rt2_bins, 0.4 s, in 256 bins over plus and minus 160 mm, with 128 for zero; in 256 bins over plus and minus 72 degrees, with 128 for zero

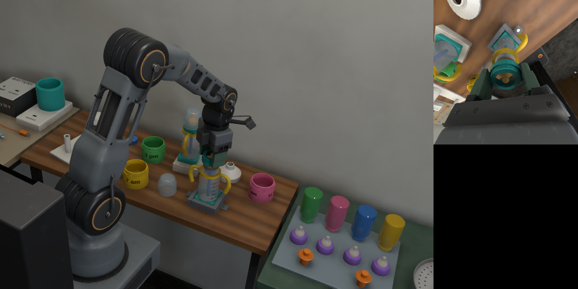R 461 -84 168, 0 0 -100, -53 -85 0, 54. Base. Camera -538 -544 980, 75 34 -58, 47 -88 9

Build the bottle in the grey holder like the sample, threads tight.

0 128 128 114 128 128 128 133 128 128 128
